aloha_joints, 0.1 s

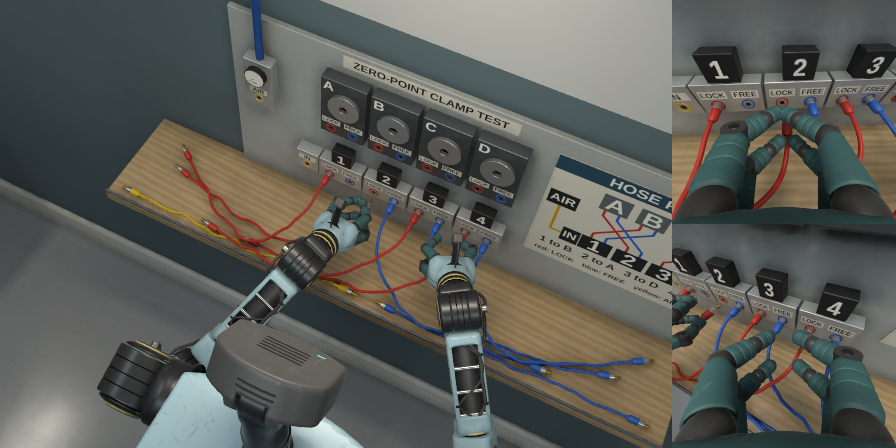R joints 27 14 -25 114 19 -74 101, 591 -73 174, 77 35 -53, 41 -91 0, 17, tips 19 -17 131, 19 16 131, -19 17 131, -19 -17 131. L joints 16 6 -22 113 -9 -62 111, 611 118 145, 91 -8 -40, -9 -100 0, 0, tips 19 1 131, 19 -7 133, -19 -5 132, -19 12 132. Torso joints 710. Base. Camera -239 -220 1559, 48 22 -85, 44 -90 2
[0.279, 0.110, -0.385, 1.973, -0.165, -1.089, 1.938, 0.00, 0.019, 0.001, 0.131, 0.019, -0.007, 0.133, -0.019, -0.005, 0.132, -0.019, 0.012, 0.132, 0.479, 0.247, -0.433, 1.995, 0.323, -1.289, 1.768, 0.15, 0.019, -0.017, 0.131, 0.019, 0.016, 0.131, -0.019, 0.017, 0.131, -0.019, -0.017, 0.131, 0.710, 0.000, 0.000, 0.000]

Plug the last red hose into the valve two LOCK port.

[0.309, 0.034, -0.396, 1.897, -0.322, -1.098, 2.018, 0.00, 0.019, -0.030, 0.106, 0.019, 0.039, 0.090, -0.019, 0.039, 0.089, -0.019, -0.034, 0.092, 0.479, 0.247, -0.433, 1.995, 0.323, -1.289, 1.767, 0.15, 0.019, -0.017, 0.131, 0.019, 0.017, 0.131, -0.019, 0.017, 0.131, -0.019, -0.017, 0.132, 0.710, 0.000, 0.000, 0.000]
